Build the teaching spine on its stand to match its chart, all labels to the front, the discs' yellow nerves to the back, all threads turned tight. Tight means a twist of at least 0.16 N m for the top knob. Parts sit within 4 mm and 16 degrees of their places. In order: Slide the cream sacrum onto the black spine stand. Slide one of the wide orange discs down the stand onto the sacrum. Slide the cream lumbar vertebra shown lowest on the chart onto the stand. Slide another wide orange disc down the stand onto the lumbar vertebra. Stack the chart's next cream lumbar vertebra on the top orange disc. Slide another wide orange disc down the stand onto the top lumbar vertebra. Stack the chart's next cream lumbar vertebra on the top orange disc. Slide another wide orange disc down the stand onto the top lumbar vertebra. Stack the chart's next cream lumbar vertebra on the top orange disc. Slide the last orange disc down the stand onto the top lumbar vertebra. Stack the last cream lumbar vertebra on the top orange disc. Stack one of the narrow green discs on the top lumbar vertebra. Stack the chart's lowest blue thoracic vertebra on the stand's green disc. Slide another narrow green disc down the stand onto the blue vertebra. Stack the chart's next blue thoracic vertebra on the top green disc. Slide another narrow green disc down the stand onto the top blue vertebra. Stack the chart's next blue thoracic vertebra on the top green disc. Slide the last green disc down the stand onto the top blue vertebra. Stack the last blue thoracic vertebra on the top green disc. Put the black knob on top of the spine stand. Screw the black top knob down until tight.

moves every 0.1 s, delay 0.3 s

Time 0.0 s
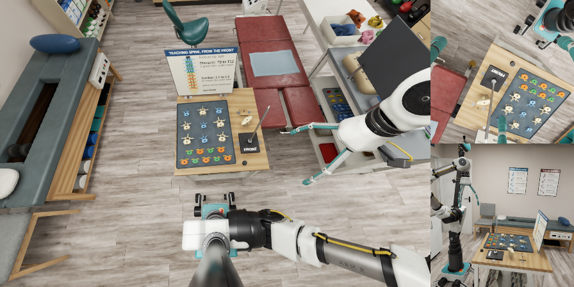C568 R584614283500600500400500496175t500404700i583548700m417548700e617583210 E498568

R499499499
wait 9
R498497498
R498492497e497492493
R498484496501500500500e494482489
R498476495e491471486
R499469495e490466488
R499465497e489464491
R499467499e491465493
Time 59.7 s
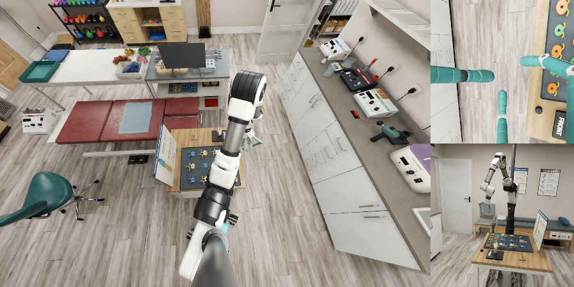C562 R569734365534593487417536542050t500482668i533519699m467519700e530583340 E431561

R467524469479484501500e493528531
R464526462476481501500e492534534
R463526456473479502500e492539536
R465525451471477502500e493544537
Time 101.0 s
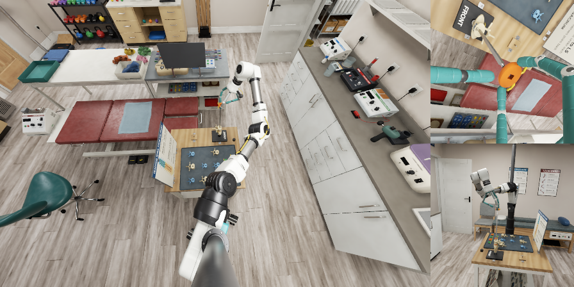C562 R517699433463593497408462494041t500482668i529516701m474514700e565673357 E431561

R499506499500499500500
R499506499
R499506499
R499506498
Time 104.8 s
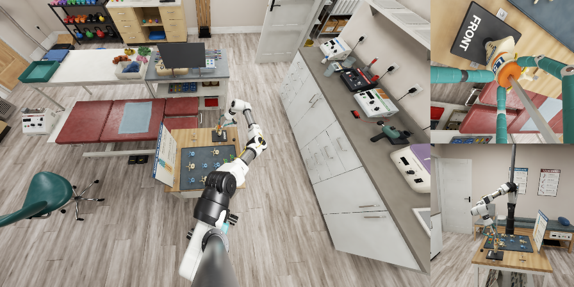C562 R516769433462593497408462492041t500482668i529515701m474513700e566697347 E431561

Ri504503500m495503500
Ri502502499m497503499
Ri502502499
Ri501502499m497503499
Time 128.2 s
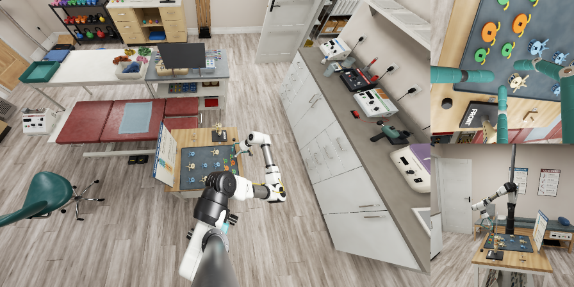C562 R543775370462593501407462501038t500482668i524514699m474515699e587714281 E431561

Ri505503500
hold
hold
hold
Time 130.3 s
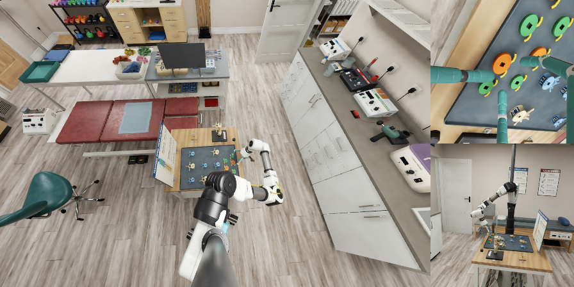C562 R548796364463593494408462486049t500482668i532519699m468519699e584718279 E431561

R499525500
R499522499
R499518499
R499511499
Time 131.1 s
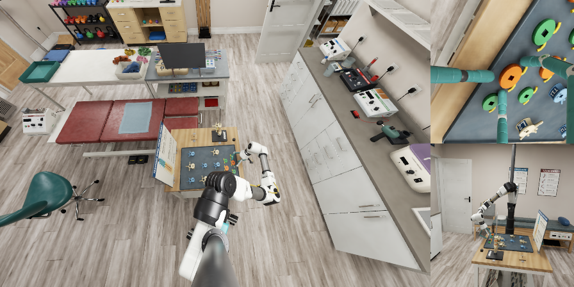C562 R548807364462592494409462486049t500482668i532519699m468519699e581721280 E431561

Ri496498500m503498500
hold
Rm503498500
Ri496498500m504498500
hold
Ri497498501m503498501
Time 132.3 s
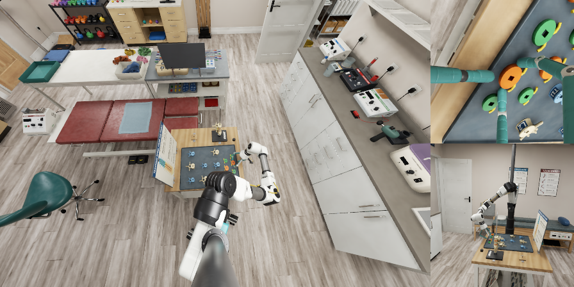C562 R548807364462593494409462486043t500482668i528516701m472516701e581721280 E431561

hold
Ri495498499
R499496500m506498499
R499487500
R499473501e505494502
R497457503m506499499
R494446508
R490439515500501500500
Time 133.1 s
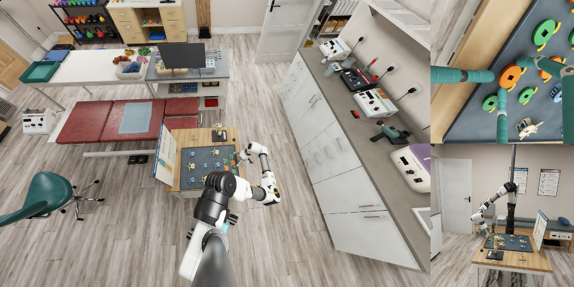C562 R548806364463593494409462486041t500482668i528515701m473515701e582721280 E431561

R487437522
R485437526e510485533
R484437529500501500500e508486538
R483437530500501500500e506486541
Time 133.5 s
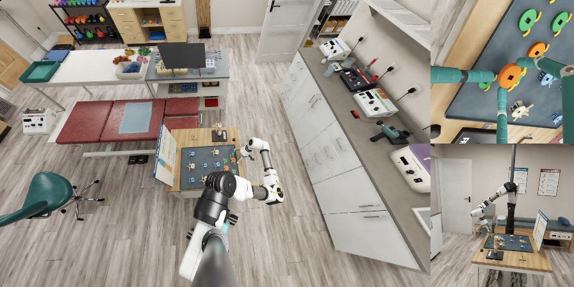C562 R547791366463593495408463486041t500482668i528515701m473515701e585716281 E431561

R482437530500502500500e505483544
R482437530e504481545
R483437530e502479547
R483437530500501500500
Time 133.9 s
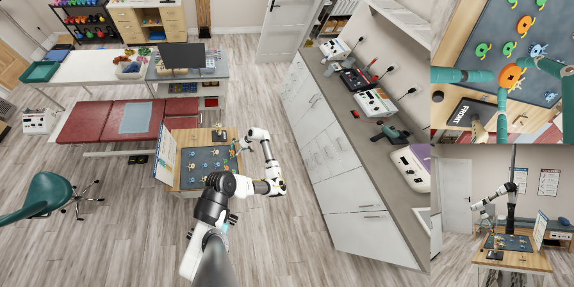C562 R542771375463593495408463488041t500482668i528515701m473515701e589711291 E431561

R482437530
R482437529500502500500
R482437529
R483437529
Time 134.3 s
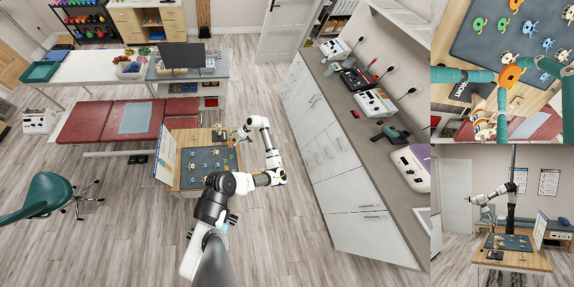C562 R537751385463593496408463489041t500482668i528515701m473515701e590705304 E431561

R482437530500501500500
R482437530500501500500
R481438531500502500500e482469550
R481440534
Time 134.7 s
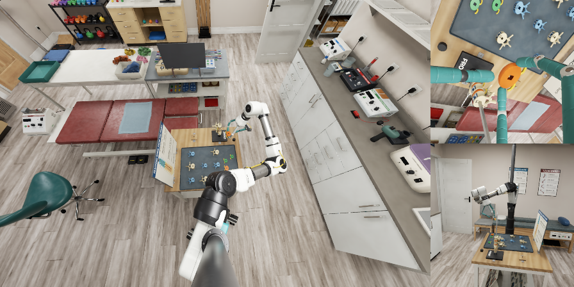C562 R532731395463593496408463491041t500482668i528515701m473515701e589696319 E431561

R481446539
R480455547500501500500
R480468553e464470550
R481481556501502500500e460477547
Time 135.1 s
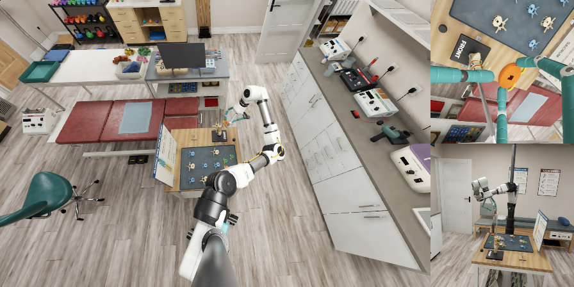C562 R526712405463593497408462492041t500482668i528515701m473515701e584686334 E431561

R483490552e462481540
R487495542e468484531
R491498529501501499500e476488521
Re485493513
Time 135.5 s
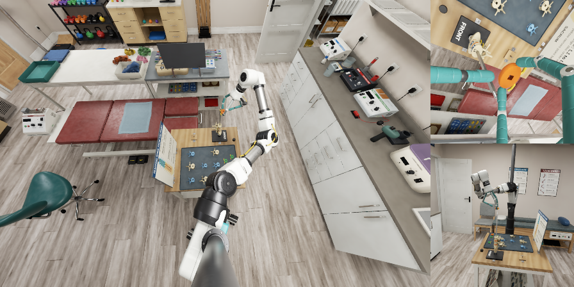C562 R521700421462593496408462493041t500482668i528515701m473515701e574676349 E431561

hold
hold
hold
hold
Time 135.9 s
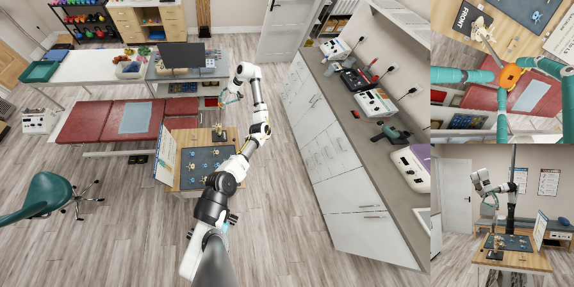C562 R517699432463593497408462494041t500482668i528515701m473515701e566672356 E431561

hold
R499498498
hold
hold
R499500498
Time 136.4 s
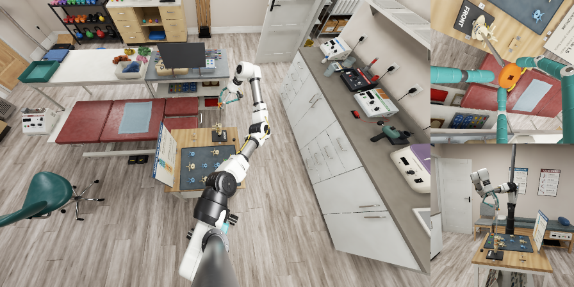C562 R517699433463593498407463494041t500482668i528515701m473515701e566672357 E431561

R499502498500501501500
R498504498
R498506497500502501500
R498506497
R499507498
R499506498500501500500
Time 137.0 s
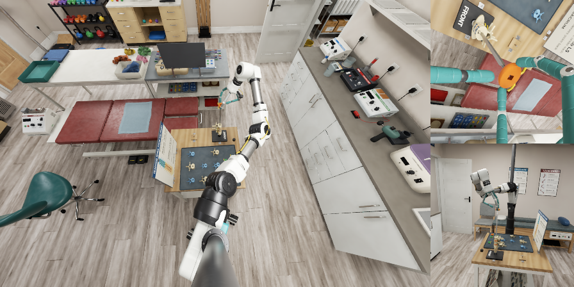C562 R517700433462593498408462495041t500482668i528515701m473515701e566673356 E431561

R499506499
R499506498
R500504498
R500502498
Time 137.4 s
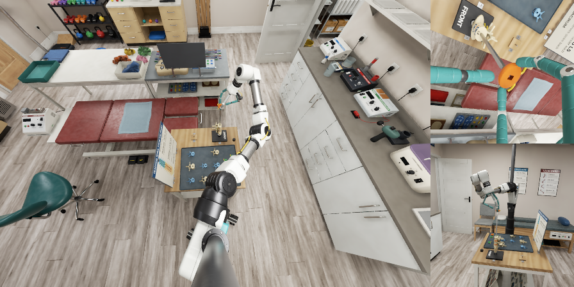C562 R517702433462592498408462496041t500482668i528515701m473515701e567674356 E431561

hold
hold
R499505499
R499512499
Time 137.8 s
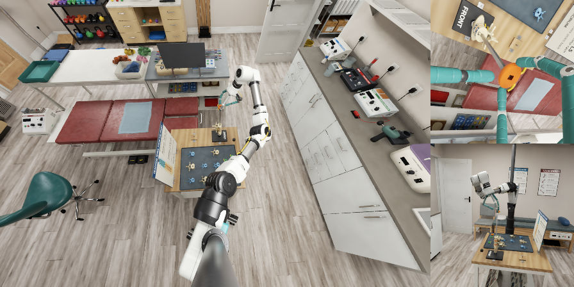C562 R517704433462592498408462497041t500482668i528515701m473515701e567675355 E431561

R499517498
R500520498
R500525498
R499532498
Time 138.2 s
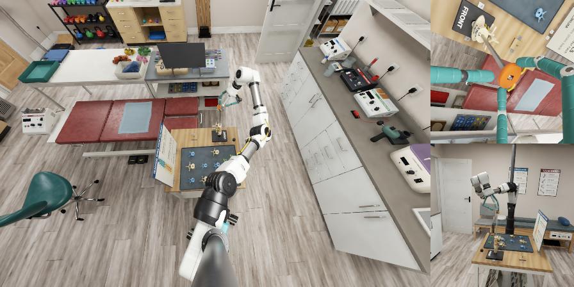C562 R517707433462592498408462497041t500482668i528515701m473515701e567675355 E431561

R499543499
R499553499
R499560498
R499564498
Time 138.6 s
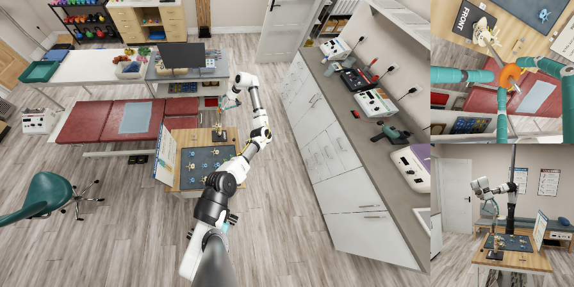C562 R517716433462593498408462497041t500482668i528514701m473515701e569679353 E431561

R499565498
R499564498
R499559498
R500551498
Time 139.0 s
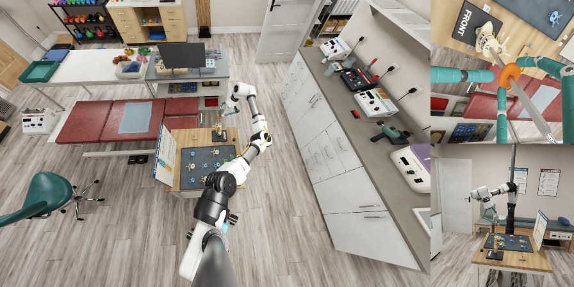C562 R517735433462592498408462497041t500482668i528514701m473515701e570685350 E431561

R499539499
R500528499
R499516498
hold
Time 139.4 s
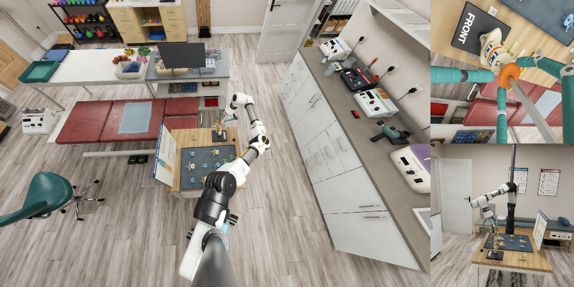C562 R517754433462592498408462497041t500482668i528514701m473515701e569691347 E431561

hold
hold
Ri505503500m495503500
R499499499
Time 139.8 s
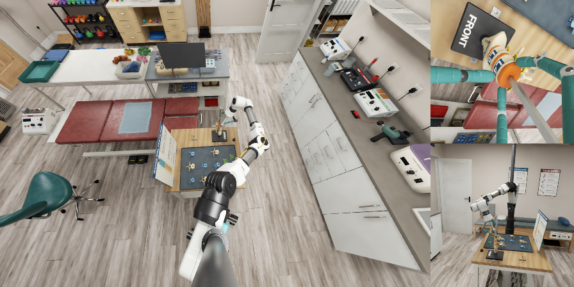C562 R517760433462592498408462497041t500482668i528514700m473515701e569694346 E431561

Ri506503500m495503500
Ri504503500m496503500
hold
Ri501502499m498502499
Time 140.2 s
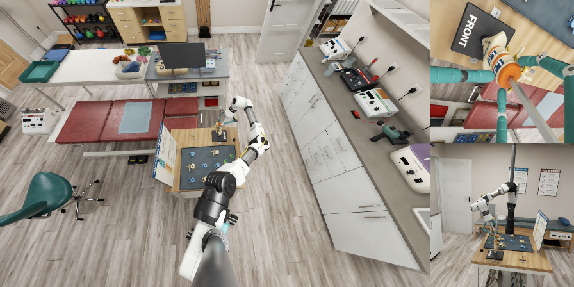C562 R517760433462592498408462497047t500482668i532516700m469517700e569694346 E431561

hold
Ri500501499
Ri500501500
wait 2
R509497499
R520495498
R532494494
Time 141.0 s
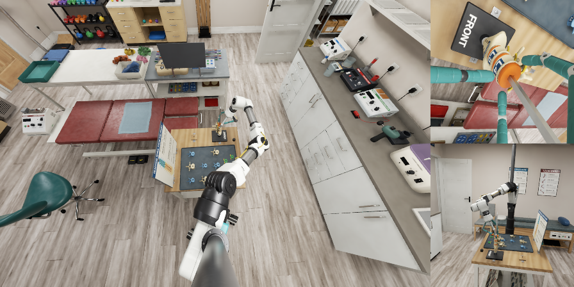C562 R517760433462592498408462497053t500482668i535520700m465520700e568694346 E431561

R538494486
R534497469e521507474
R526500451e527515460
R512504437
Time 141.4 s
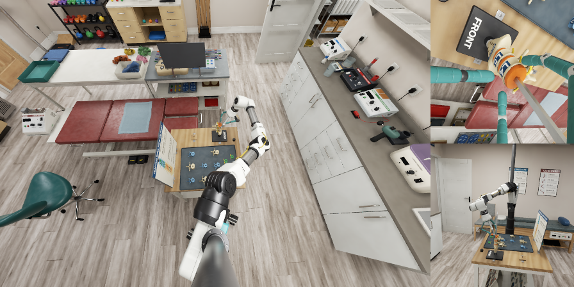C562 R522759433462592498408462497053t500482668i535520700m465520700e570693345 E431561

R499508432e524523448
R481513434e510533453
R467517440e500536461
R454521448e493534471
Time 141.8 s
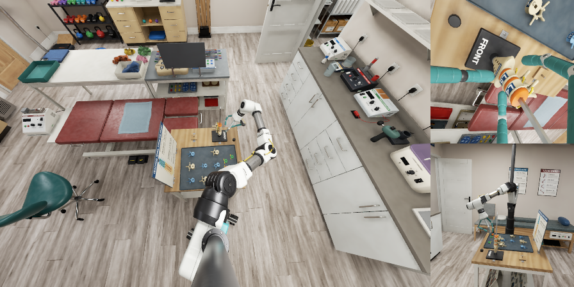C562 R531759420462592499408462497053t500482668i535520700m465520700e579697333 E431561

R447523454e491528479
R444524458
R443524459
R443524459
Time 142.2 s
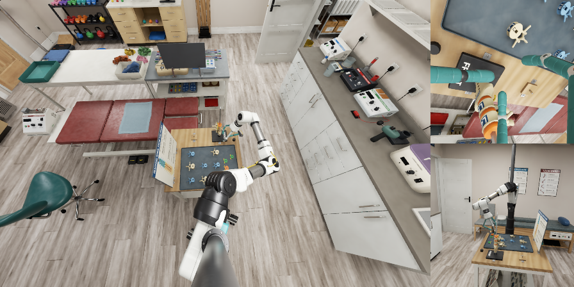C562 R523765401462593499407462497053t500482668i535520700m465520700e582707318 E431561

R443524459
R443524459500500500500
R443524459
R443524458
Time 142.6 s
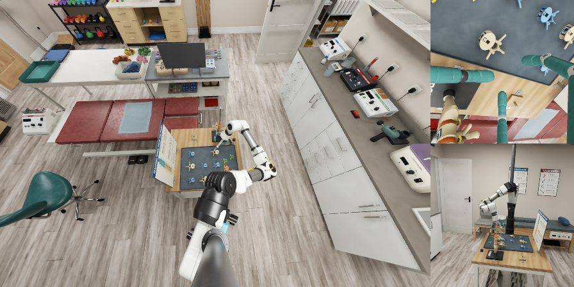C562 R506773388462593499407462497053t500482668i535520700m465520700e580715312 E431561

R443524458
R443523459
R444524459
R445523461
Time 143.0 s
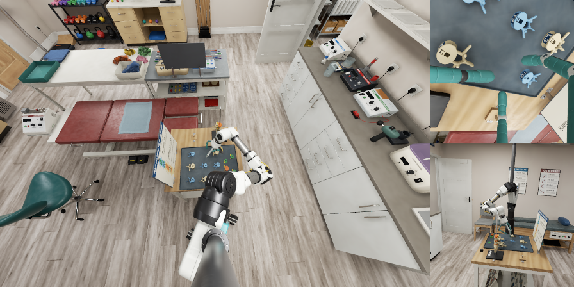C562 R488781375463593499407463497053t500482668i535520700m465520700e576721309 E431561

R448521462
R456518468
R465514474
R478508484
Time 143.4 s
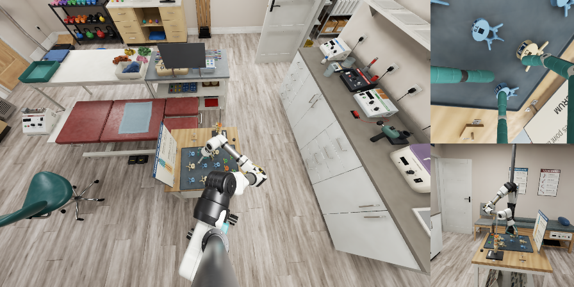C562 R470789362463593499407463497053t500482668i535520700m465520700e568728308 E431561

R489504491
hold
hold
hold
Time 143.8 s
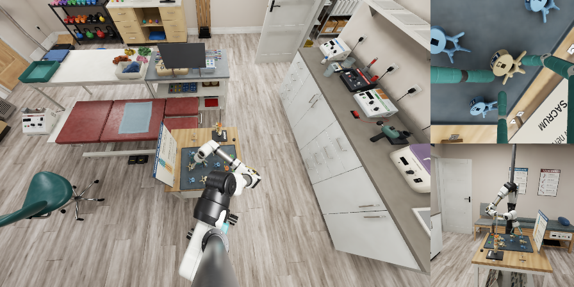C562 R458795353463593499407463497053t500482668i535520700m465520700e562734307 E431561

hold
hold
hold
R501499500
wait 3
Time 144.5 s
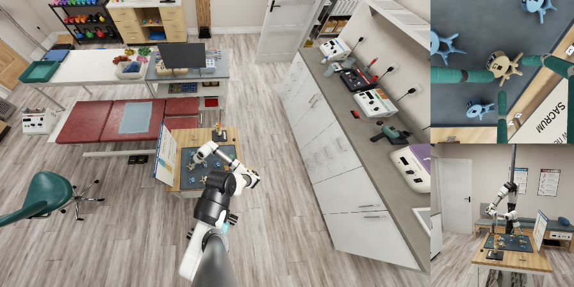C562 R457795352462593499407462497053t500482668i535520700m465520700e561734307 E431561

hold
R503507500
R505515501500501500500
R506523501
R504524501
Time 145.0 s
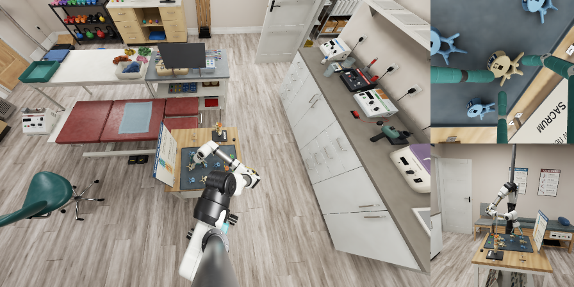C562 R457795353462593499407462497053t500482668i535520700m465520700e561734307 E431561

R502522500
R500518500
R500512499
hold
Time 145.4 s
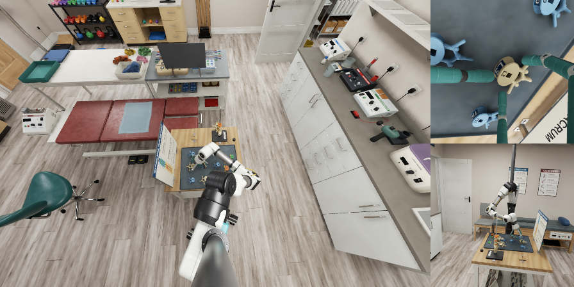C562 R459802353462593499407462497053t500482668i535520700m465520700e561735305 E431561

hold
hold
hold
Ri490494500m510494500
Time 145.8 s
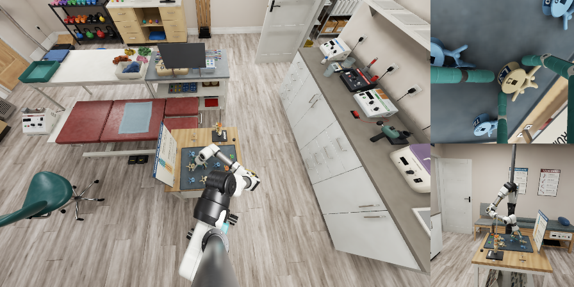C562 R459806353462593499407462498053t500482668i535520700m465520700e561736303 E431561

hold
Ri490494500m510494500
Ri491496499m509496499
Ri488495499m512495499
Ri486496498m514495498
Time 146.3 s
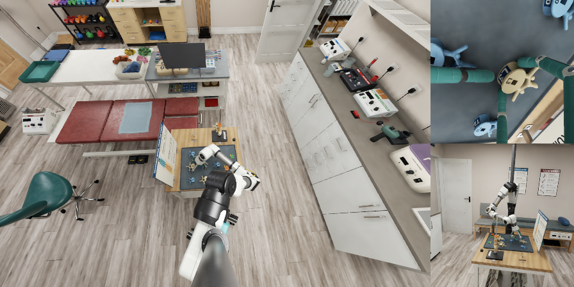C562 R459806353462593499407462498043t500482668i529516700m471516700e561736303 E431561

Ri483496497m516496497
Ri483498496m517497496
Ri482499496m518498496
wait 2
R499490499
R500479500
R502462503
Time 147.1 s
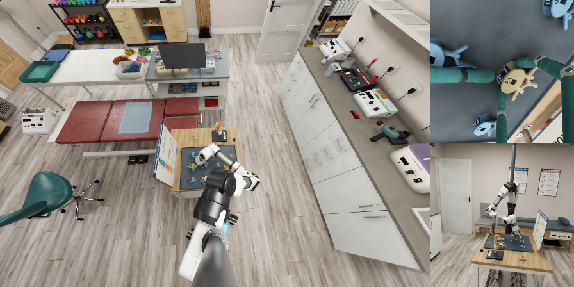C562 R459806353462593499407462498041t500482668i528515701m473515701e561736303 E431561

R505450506
R512442513
R518440520
R524441527
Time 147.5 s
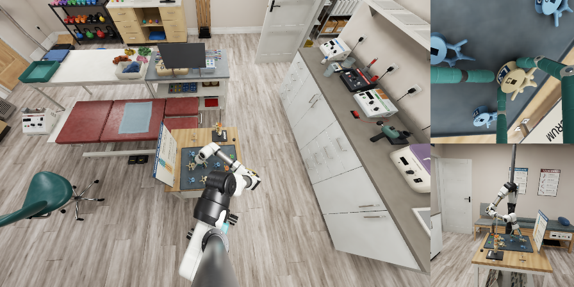C562 R460799354462593499407462498041t500482668i528515701m473515701e562735305 E431561

R527441531500499500500
R528442532
R529442532
R529442532
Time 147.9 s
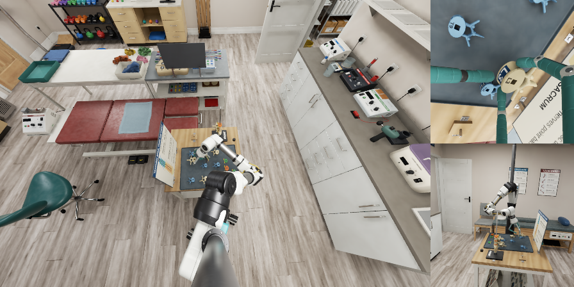C562 R466780361462593499407462498041t500482668i528515701m473515701e565730311 E431561

R529442532
R529442532500499499500
R529443532e510468530
R528443532e513462530
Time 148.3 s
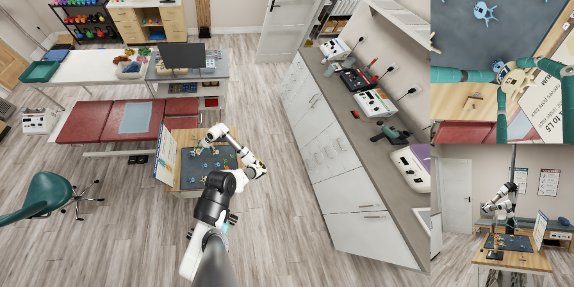C562 R475762371462593499408462497041t500482668i528515701m473515701e569723319 E431561

R529443532e512462529
R528442532500499500500e509464527
R528442532e510459526
R528442532e508459525
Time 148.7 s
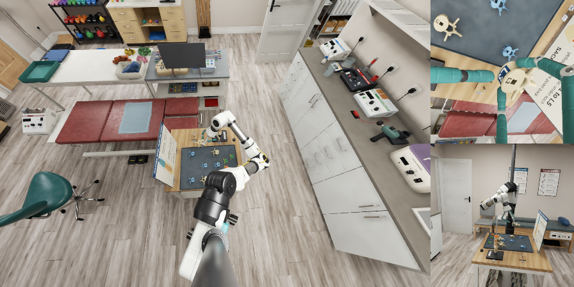C562 R484744382463593498407463496041t500482668i528515701m473515701e572713327 E431561

R528442532e504462525
R528442532
R528443533
R528445536
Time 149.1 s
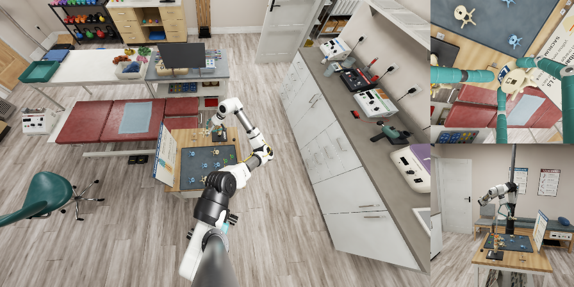C562 R494726393463593498407463496041t500482668i528515701m473515701e576701336 E431561

R529449539500499500500
R530458545
R530468551
R528480555
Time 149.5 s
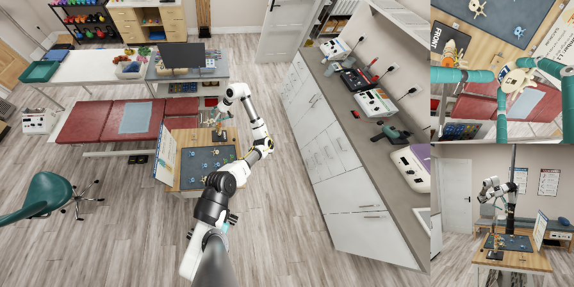C562 R503708404462593498407462495041t500482668i528515701m473515701e574690344 E431561

R524489555501500499500
R519496546
R515499536
R509500521
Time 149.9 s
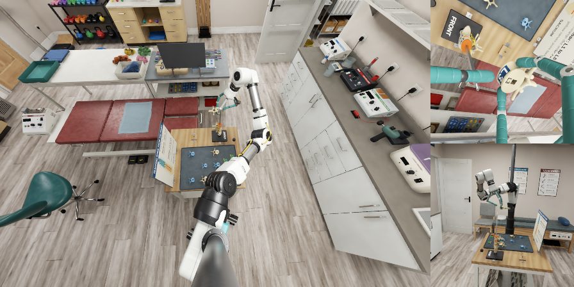C562 R513698421462592496408461495041t500482668i528515701m473515701e570680352 E431561

hold
R501499502
hold
hold
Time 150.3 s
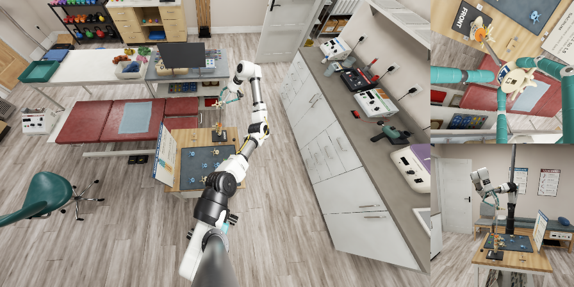C562 R517697432462593497408462495041t500482668i528515701m473515701e565673357 E431561

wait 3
R499498498
hold
hold
R498499498
R498502498500500501500
R498504498
R499506498501500502500
